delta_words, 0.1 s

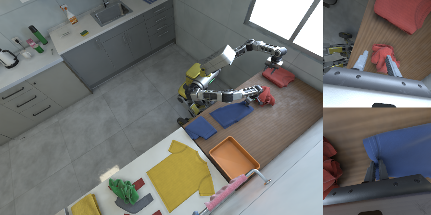R 604 1314 741, -9 99 -6, -82 -11 -56, 11. L 786 1143 966, 0 100 -1, 74 0 -67, 51. Base. Camera 1345, -12 86 50, 99 14 0

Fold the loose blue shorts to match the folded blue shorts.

R right 1 up 9 tipaway 0 close 5 L right 0
